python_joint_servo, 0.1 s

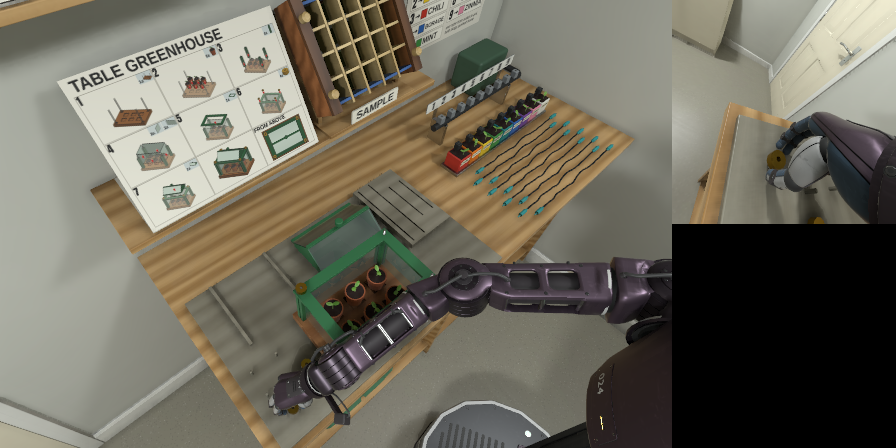R joints 76 -4 -98 49 61 -44 38, 611 137 31, 0 -1 -100, 87 49 0, 28, tips 13 19 105, 20 59 105, 6 59 105, -8 34 55, -18 33 50. Torso joints 699. Base. Camera 470 301 926, 20 -57 -80, -94 -35 2
arm.servo_j([1.318, -0.072, -1.712, 0.862, 1.062, -0.765, 0.660])
arm.gripper.move(0.028)
arm.move_thumb(0.013, 0.019, 0.105)
arm.move_index(0.020, 0.059, 0.105)
arm.move_middle(0.006, 0.059, 0.105)
arm.move_ring(-0.008, 0.034, 0.055)
arm.move_little(-0.018, 0.033, 0.050)
torso.move(0.699)
base.move(0.000, 0.000, 0.000)

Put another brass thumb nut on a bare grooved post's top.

arm.servo_j([1.309, -0.075, -1.714, 0.851, 1.057, -0.755, 0.657])
arm.gripper.move(0.020)
arm.move_thumb(0.013, 0.023, 0.105)
arm.move_index(0.020, 0.055, 0.105)
arm.move_middle(0.006, 0.054, 0.105)
arm.move_little(-0.017, 0.033, 0.050)
